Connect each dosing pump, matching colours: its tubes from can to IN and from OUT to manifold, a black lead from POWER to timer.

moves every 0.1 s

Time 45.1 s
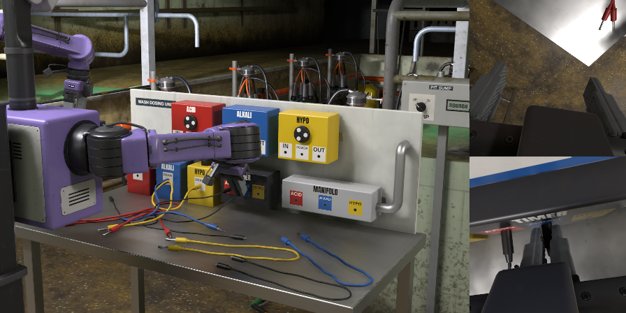C513 R506636729530582549585500448011e503576621 L379586744486599501489500401094e317514699

hold
R499500497
R499499499500500500500 L500500499 B500500500
hold
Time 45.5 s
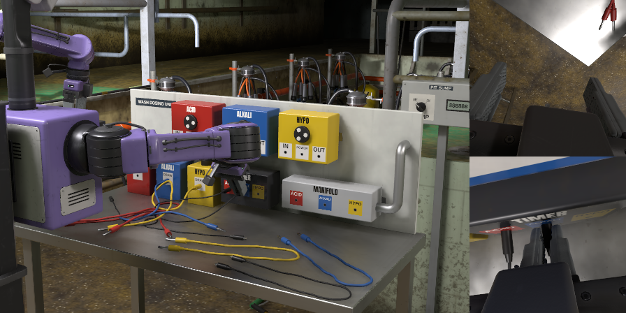C513 R506636729530582549585500448011e503576621 L379586744486599501489500401094e317514699

hold
hold
R500499500
hold
hold
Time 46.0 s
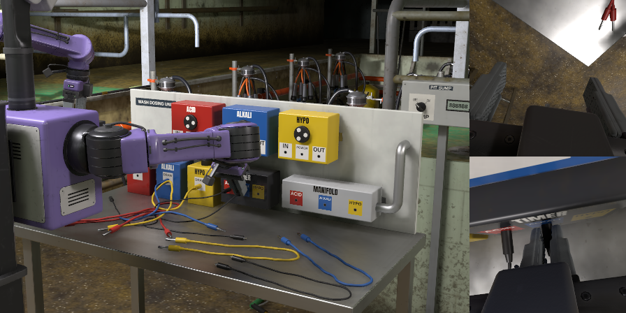C513 R506636729530582549585500448011e503576621 L379586744486599501489500401094e317514699

hold
R500500500500500500519
R499500499
R499500497
R499500496
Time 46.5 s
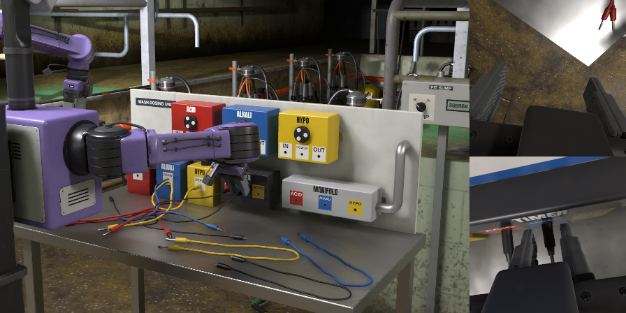C513 R505636729530582549585500448030e503576621 L379586744486599501489500401094e317514699

hold
hold
hold
R498498498
R496493495
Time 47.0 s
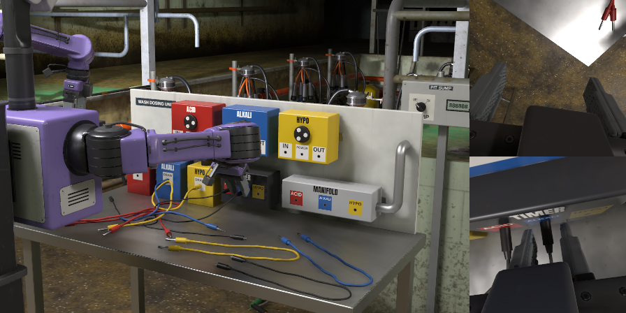C513 R505636728530582549585500448030e504576620 L379586744486599501489500401094e317514699

R493485489500502500500
R489477483499504501500
R486477480498511501500
R484483480497520503500
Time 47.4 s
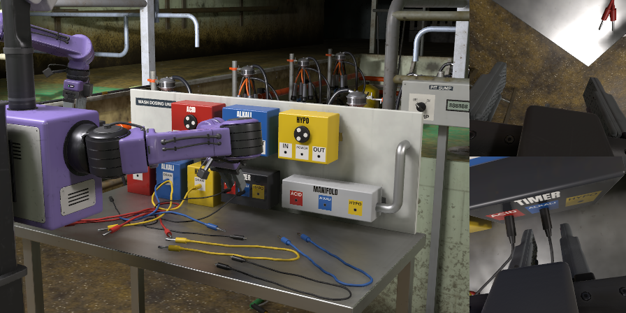C513 R502629723532582547583500444030e504572617 L379586744486599501489500401094e317514699

R484493483496529504500e495489517
R484499485495536505500e491487528
R484503486495540506500e488487534
R483503486495542507500e486485534
